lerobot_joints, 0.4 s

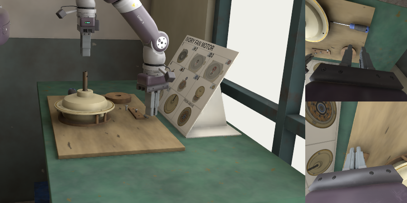R joints -16 82 5 50 1 43 -101, 572 -38 860, 0 1 -100, -89 -45 -1, 6. L joints 6 22 32 105 1 21 -6, 397 222 1005, -1 -1 -100, 0 100 -1, 24. Torso joints 836. Base. Camera 199 -1208 1238, 29 92 -27, 96 -29 6
{"right_j1.pos": -16.2, "right_j2.pos": 82.0, "right_j3.pos": 4.6, "right_j4.pos": 49.6, "right_j5.pos": 0.7, "right_j6.pos": 43.4, "right_j7.pos": -101.1, "right_grip.pos": 6, "left_j1.pos": 5.7, "left_j2.pos": 22.5, "left_j3.pos": 31.8, "left_j4.pos": 105.3, "left_j5.pos": 0.7, "left_j6.pos": 20.7, "left_j7.pos": -6.3, "left_grip.pos": 26, "t1.pos": 836.2, "forward.pos": 0.0, "left.pos": 0.0, "turn_left.pos": 0.0}

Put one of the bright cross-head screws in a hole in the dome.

{"right_j1.pos": -16.3, "right_j2.pos": 82.7, "right_j3.pos": 4.3, "right_j4.pos": 48.9, "right_j5.pos": 0.6, "right_j6.pos": 44.0, "right_j7.pos": -104.1, "right_grip.pos": 9, "left_j1.pos": 5.7, "left_j2.pos": 22.5, "left_j3.pos": 31.8, "left_j4.pos": 105.3, "left_j5.pos": 0.7, "left_j6.pos": 20.7, "left_j7.pos": -6.2, "left_grip.pos": 26, "t1.pos": 836.2, "forward.pos": 0.0, "left.pos": 0.0, "turn_left.pos": 0.0}
